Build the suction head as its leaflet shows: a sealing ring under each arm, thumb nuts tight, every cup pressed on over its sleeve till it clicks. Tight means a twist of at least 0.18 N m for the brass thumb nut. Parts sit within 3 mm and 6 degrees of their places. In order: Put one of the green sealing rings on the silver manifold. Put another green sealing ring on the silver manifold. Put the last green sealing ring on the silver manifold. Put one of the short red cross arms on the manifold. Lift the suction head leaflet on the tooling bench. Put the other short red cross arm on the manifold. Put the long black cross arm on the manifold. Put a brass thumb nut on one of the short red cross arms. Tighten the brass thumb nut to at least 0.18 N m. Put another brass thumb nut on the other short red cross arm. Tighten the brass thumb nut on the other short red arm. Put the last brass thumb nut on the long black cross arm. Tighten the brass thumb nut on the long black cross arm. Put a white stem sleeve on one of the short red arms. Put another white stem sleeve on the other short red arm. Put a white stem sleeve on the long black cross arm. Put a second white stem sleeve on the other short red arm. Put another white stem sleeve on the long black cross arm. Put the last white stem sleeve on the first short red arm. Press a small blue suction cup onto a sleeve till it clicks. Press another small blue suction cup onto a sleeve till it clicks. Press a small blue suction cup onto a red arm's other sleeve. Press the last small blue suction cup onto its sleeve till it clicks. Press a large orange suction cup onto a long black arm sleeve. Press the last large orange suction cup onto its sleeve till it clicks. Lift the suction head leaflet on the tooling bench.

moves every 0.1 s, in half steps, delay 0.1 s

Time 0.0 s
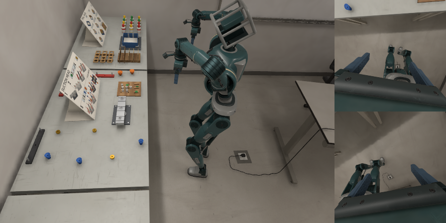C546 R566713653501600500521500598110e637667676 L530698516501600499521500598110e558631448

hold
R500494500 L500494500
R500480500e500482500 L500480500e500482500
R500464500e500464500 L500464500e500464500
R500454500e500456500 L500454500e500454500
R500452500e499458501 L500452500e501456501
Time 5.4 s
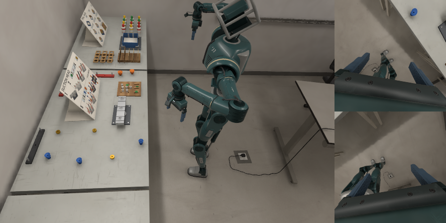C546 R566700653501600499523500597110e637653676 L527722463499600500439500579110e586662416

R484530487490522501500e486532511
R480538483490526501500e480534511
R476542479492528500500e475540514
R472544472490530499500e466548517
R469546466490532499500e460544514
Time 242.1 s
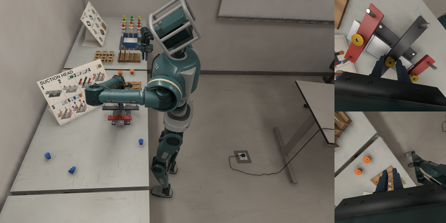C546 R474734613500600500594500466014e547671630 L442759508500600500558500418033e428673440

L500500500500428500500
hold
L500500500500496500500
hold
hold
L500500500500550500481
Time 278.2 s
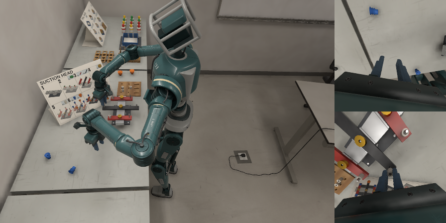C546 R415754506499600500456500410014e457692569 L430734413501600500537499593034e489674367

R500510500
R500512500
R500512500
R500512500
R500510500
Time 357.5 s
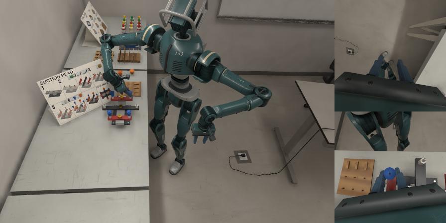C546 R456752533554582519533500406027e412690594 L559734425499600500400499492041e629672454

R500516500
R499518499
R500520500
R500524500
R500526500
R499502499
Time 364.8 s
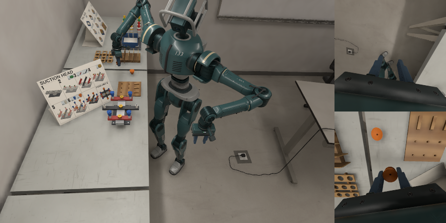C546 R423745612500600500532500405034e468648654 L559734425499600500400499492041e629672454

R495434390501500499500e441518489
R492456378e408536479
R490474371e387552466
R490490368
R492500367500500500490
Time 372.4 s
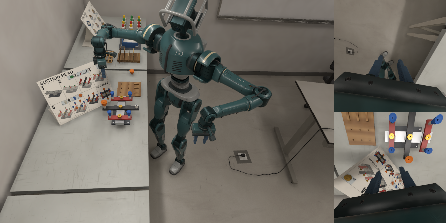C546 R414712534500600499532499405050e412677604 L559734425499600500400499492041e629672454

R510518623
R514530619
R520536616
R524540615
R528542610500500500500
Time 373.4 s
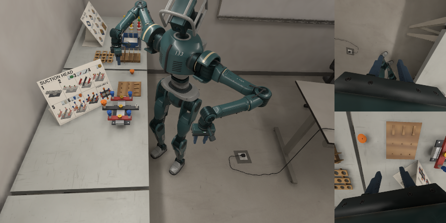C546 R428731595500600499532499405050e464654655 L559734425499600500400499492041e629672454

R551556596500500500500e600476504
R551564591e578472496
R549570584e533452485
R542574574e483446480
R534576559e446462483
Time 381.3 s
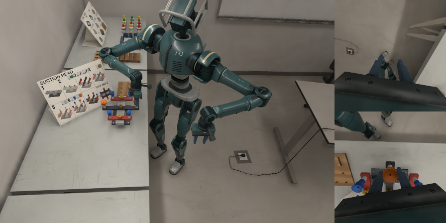C546 R468752510500600500533500405038e415698564 L559734425499600500400499492041e629672454

R499514501
R499518501
R499520501
R499522499
R499524499
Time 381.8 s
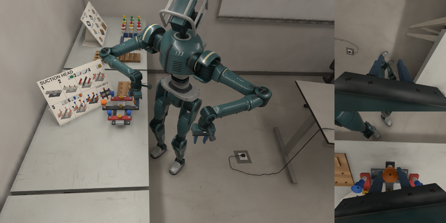C546 R468752510499600499533500406038e415698565 L559734425499600500400499492041e629672454

R499502499
hold
hold
hold
hold
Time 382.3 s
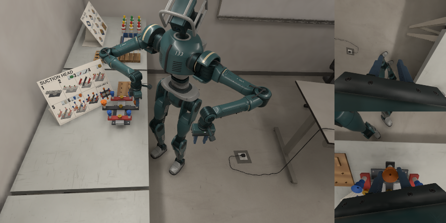C546 R468752510500600500533500405038e415698564 L559734425499600500400499492041e629672454

hold
R500498500
R499494501
hold
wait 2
R500500500500500500500
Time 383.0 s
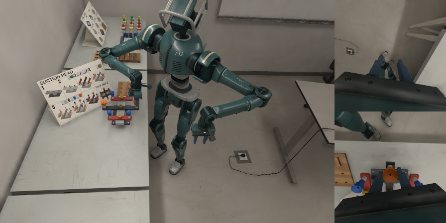C546 R468752510500600500533500405038e415698565 L559734425499600500400499492041e629672454

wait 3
R500498500500500500512
R499496501
hold
hold
R500496500
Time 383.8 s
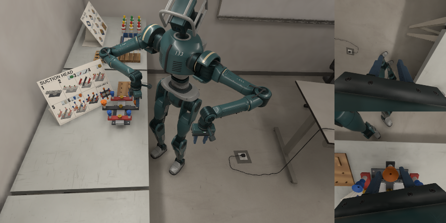C546 R468752510500600500533500405050e415698565 L559734425499600500400499492041e629672454

R500486500
R500472500
R499454501
R489444508
R466446523
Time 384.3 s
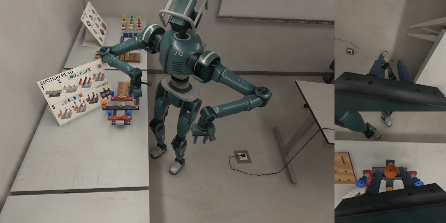C546 R467746510500600500533500405050e415695564 L559734425499600500400499492041e629672454

R442456538
R419468555
R408476563
R408482561
R418486554
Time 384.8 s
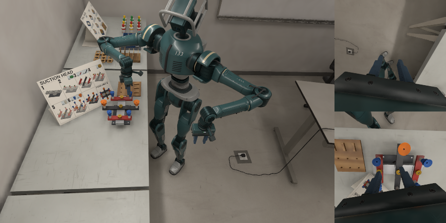C546 R453735520500600499532499405050e410687585 L559734425499600500400499492041e629672454

R432492545
R449498534
R467504521
R482506510
R493504504
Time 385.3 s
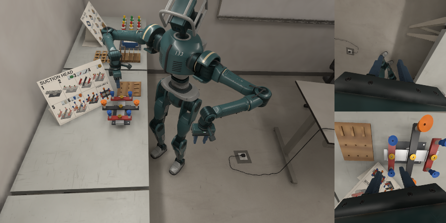C546 R434733532500600500533500405050e412681604 L559734425499600500400499492041e629672454

hold
hold
hold
B499499507
B498497520
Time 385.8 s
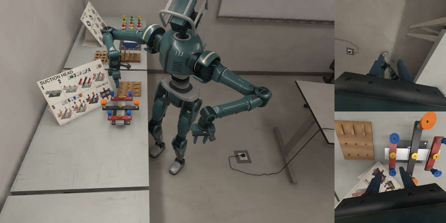C546 R433734533500600500533500405050e413681605 L559734425499600500400499492041e629672454

B497494536
B495492550
B494490561
B493489568
B493489571
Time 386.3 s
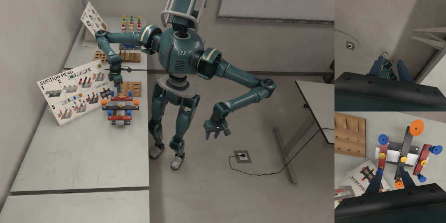C546 R436734522500600500546500411050e405681590 L576734433499600500402499478041e641672472

B494490569
B495490562
B495492552
B496494539
B498497523
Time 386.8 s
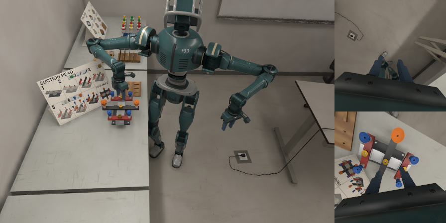C546 R444734504500600500566500425050e398681564 L602734452499600499411499455041e655672505

hold
hold
hold
hold
hold
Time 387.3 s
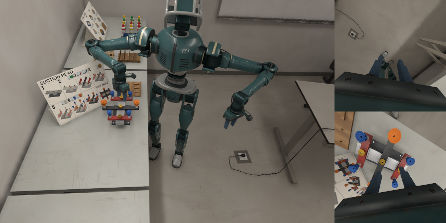C546 R446734502500600500569500427050e397681559 L605734456499600499412499452041e657672510

hold
R499490501
R496478501500500500505
R484464507497500500500
R469452514494500500500
R443446525489502500500
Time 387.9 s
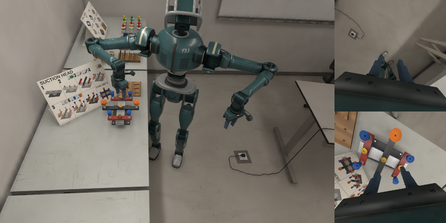C546 R444728503500600498569499427055e397680561 L605734456499600499412499452041e657672510

R421448534483504500500
R405456538476506501500
R397464541473506501500
R392470542472506503500
R390474542470506501500e561464629
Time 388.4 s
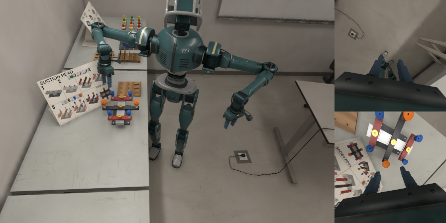C546 R420716512499598479565485426055e400669592 L605734456499600499412499452041e657672510

R388476544470506501500e563482609
R388474544470506501500
R388474544470506501500
R390474542472506503500
R390474542472506503500e530516533
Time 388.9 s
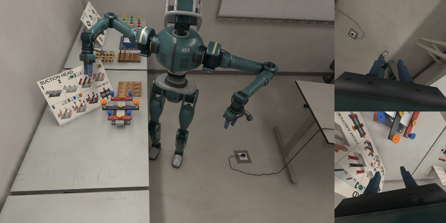C546 R390709524496588453561465429055e415664619 L605734456499600499412499452041e657672510

R390474542472506503500e520524523
R395478542476504501500e508528511
R405486541482504501500e496524499
R424500531490502501500
R443512522494502503500
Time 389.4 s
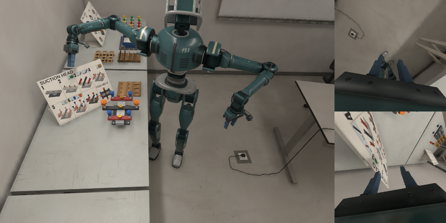C546 R363704535493576436559451435055e419670624 L605734456499600499412499452041e657672510

R467520513
R486518506
R496512501500500500500
hold
hold
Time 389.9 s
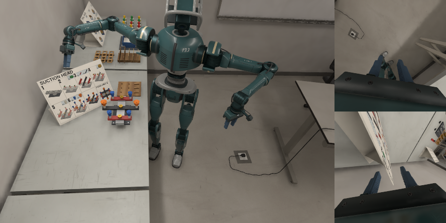C546 R356708537492575434559451436055e418671623 L605734456499600499412499452041e657672510

hold
R503512497
R504526496
R507540493
R509546492
R509544492
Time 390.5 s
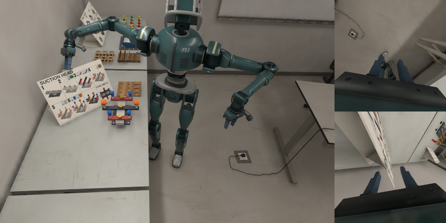C546 R357713536492575435559451436055e418671623 L605734456499600499412499452041e657672510

R506536492
R503524494
R503514497
hold
hold
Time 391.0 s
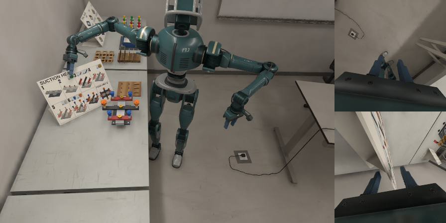C546 R359721535492575435559451436055e418672622 L605734456499600499412499452041e657672510

R500500500500500500460
R500500500500500500460
R500500500500500500460
R500500500500500500460
hold
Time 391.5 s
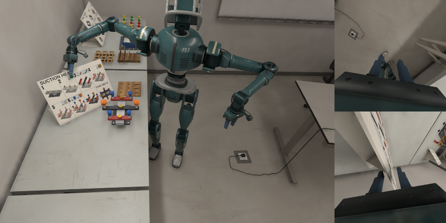C546 R359721535492575435559451436032e418672622 L605734456499600499412499452041e657672510

hold
hold
hold
hold
hold
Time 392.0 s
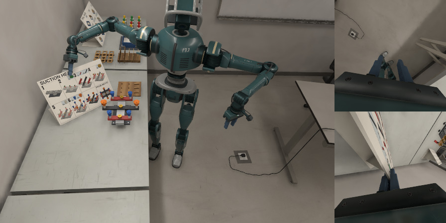C546 R359721535492575435559451436003e418672622 L605734456499600499412499452041e657672510

R500494500
R500488500
R500474500e503506503
R501462501
R501448501499498499500
R501446501499494499500
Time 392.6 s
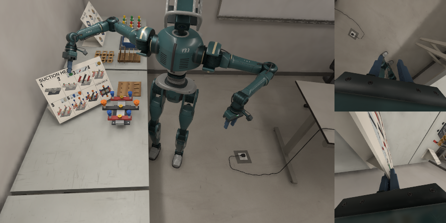C546 R359715535492576435559451436003e418672623 L605734456499600499412499452041e657672510

R503458500497482500500
R504474499499470501500
R507482499499458501500
R506484500497452500500
R501484501497450500500
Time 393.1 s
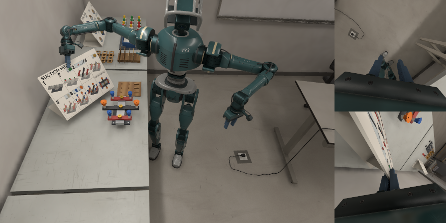C546 R360707535510576435574451454003e414671619 L605734456499600499412499452041e657672510

R497488503499450501500
R496496504499450501500
R494504506499450501500
R497510506499454501500
R499512504500460500500
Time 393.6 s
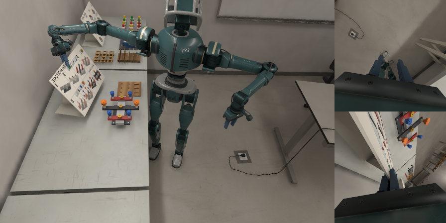C546 R359706536539575447587451494003e404671604 L605734456499600499412499452041e657672510

R499518504500472500500
R500524503500484500500
R500532503501492499500
R500534500
R500534500
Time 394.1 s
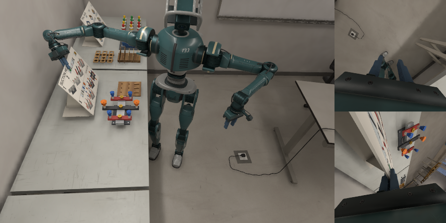C546 R359712537549575455586451511003e400671594 L605734456499600499412499452041e657672510

R501530501
R501522501
R500514500
R500506500
hold
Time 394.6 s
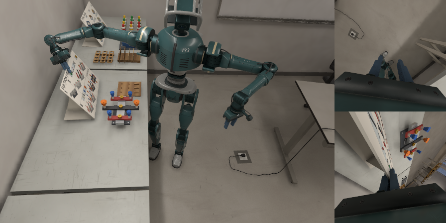C546 R359719537549575456586451511003e400671594 L605734456499600499412499452041e657672510

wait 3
R500500500
R500504500
R500508500
R500510500
R500510500
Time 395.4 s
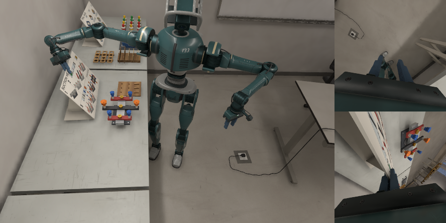C546 R359720537549575456586451511003e400671594 L605734456499600499412499452041e657672510

R501510499
R500498500500500500500
hold
hold
hold
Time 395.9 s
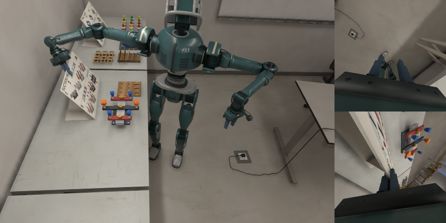C546 R359721537549576456586450511003e400671593 L605734456499600499412499452041e657672510

hold
hold
R500500500499500501540
R501500499499500501540
R503500500499502499540
R501500501499502499539
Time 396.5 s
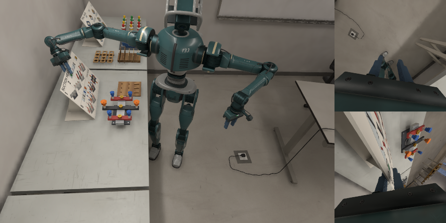C546 R359721537548576456586451511021e400671593 L605734456499600499412499452041e657672510

R499500501500500500500
hold
hold
hold
hold
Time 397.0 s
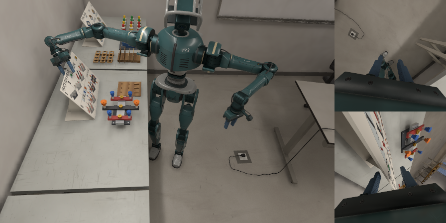C546 R359721537549575456586451511055e400671593 L605734456499600499412499452041e657672510

R500494500
R497484500
R492468500
R487452499
R487446499
R487450499
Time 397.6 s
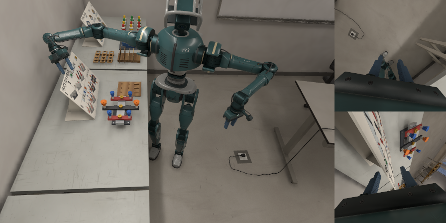C546 R357714537548575455586451511055e400671592 L605734456499600499412499452041e657672510

R490464499
R493476499
R499482499
R504480499
R521476490
